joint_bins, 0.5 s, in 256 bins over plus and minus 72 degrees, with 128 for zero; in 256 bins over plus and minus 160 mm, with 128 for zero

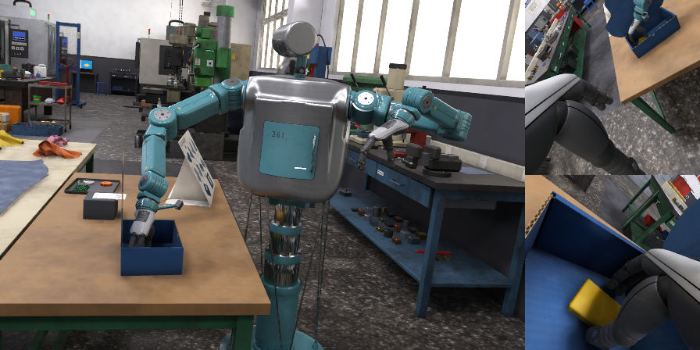R joints 68 41 -101 62 48 -23 51, 596 -322 24, 4 1 -100, 100 6 4, 60, tips 15 9 124, 21 83 126, 4 84 125. L joints 45 81 -27 124 100 -69 -11, 384 300 343, 0 0 -100, -64 77 0, 96, tips 15 12 123, 21 -104 125, 4 -106 125. Torso joints 386. Base. Camera 1863 261 577, -96 -19 -20, -21 97 9

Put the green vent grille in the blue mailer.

142 153 132 173 119 100 144 186 128 124 128 128 133 128 128 133 128 128 128 128 128 128 128 128 255 128 128 128 128 128 128 128 128 128 128 128 128 128
